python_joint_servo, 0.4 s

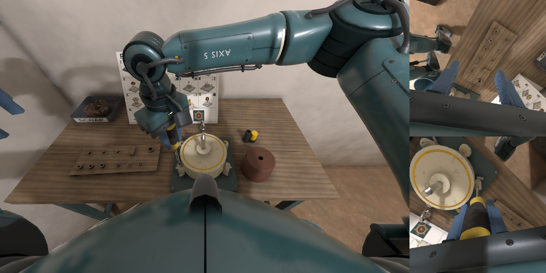R joints 105 0 -95 94 -74 85 40, 349 88 188, -2 -2 -100, -80 60 0, 29. L joints 134 86 -103 119 -71 115 -33, 311 389 298, 1 0 -100, 94 34 1, 62. Torso joints 390. Base. Head 0 50. Camera 106 0 493, 64 0 -77, 0 -100 0
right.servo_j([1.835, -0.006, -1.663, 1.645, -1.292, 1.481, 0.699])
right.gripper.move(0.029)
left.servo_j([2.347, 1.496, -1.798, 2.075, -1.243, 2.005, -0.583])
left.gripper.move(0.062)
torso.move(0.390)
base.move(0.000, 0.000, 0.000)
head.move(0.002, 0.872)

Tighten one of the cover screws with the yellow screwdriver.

right.servo_j([1.900, 0.002, -1.736, 1.660, -1.229, 1.390, 1.640])
right.gripper.move(0.000)
left.servo_j([2.346, 1.495, -1.798, 2.073, -1.243, 2.005, -0.584])
